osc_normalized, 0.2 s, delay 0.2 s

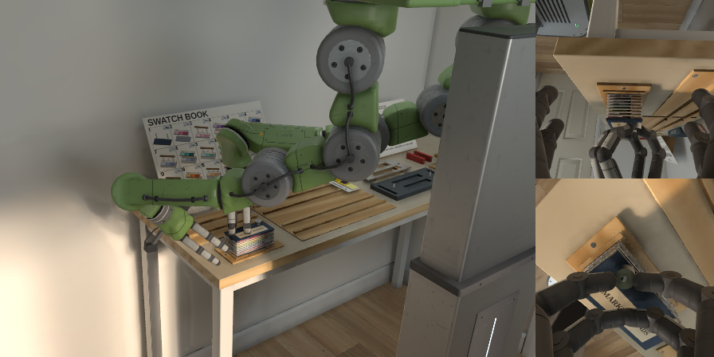R 420 197 52, -4 -6 -100, 82 -57 0, 13, tips 19 -14 130, 18 15 130, -18 5 130, -18 -5 130. L 410 310 59, 2 -71 -70, 100 4 0, 126, tips 19 72 147, 18 -72 147, -18 -71 147, -18 71 147. Base. Camera -591 863 711, 74 -55 -39, -58 -82 4

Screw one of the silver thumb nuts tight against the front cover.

[-0.019, 0.034, 0.000, -0.001, 0.000, -0.529, 1.00, 0.000, 0.000, 0.000, 0.000, 0.000, 0.000, 0.000, 0.000, 0.000, 0.000, 0.000, 0.000, 0.000, 0.000, 0.000, 0.000, 0.000, 0.000, -1.00, 0.000, 0.000, 0.000, 0.000, 0.000, 0.000, 0.000, 0.000, 0.000, 0.000, 0.000, 0.000, 0.000, 0.000, 0.000]
